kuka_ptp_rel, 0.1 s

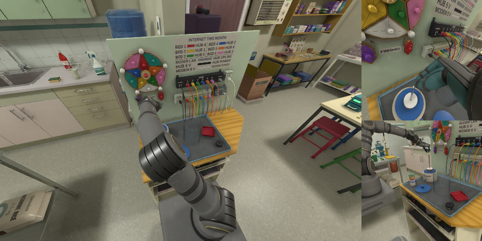R joints -60 34 -56 90 -5 32 93, 618 106 296, 46 27 -85, 51 -86 0, 0, tips 13 30 104, 14 45 106, 6 37 62. Torso joints 569. Base. Head -18 44. Camera 18 134 766, 68 -22 -69, -31 -95 0

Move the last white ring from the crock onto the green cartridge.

PTP_REL {A1 -0.16, A2 0.00, A3 -0.11, A4 0.57, A5 -0.06, A6 -0.48, A7 0.14}
GRIP(2.6)
SET_thumb({thumb_x 0.8, thumb_y -6.9, thumb_z 0.0})
SET_index({index_x -1.0, index_y 11.8, index_z 1.2})
